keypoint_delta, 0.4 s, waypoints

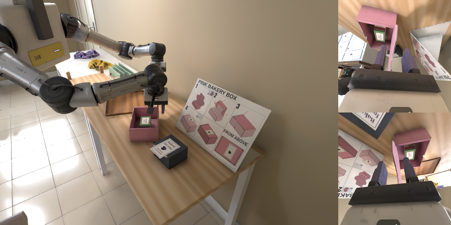R -52 439 725, -1 97 26, -100 0 -3, 41. L -63 441 1045, 1 91 -42, 100 0 4, 39. Base. Camera 1449, 0 53 85, 100 0 0

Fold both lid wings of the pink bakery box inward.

R502532509480500500514499501 L502529487484500499514500500 B500500500
